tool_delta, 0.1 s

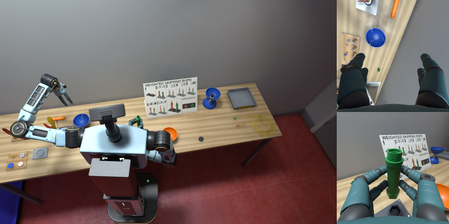R -154 1344 790, 33 14 93, 94 -1 -33, 20, tips 19 -16 130, 19 20 131, -19 19 130, -19 -17 130. L -640 1205 900, 1 96 27, -48 -23 84, 112, tips 19 66 131, 19 -66 131, -19 -66 131, -19 66 131. Base. Camera 1541, 4 84 54, 100 -4 0

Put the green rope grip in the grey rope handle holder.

R486500500500499499485t500524488i500462478m500464479r500532483 L501501501500500500500i500500500m500500500r500500500 B500500500
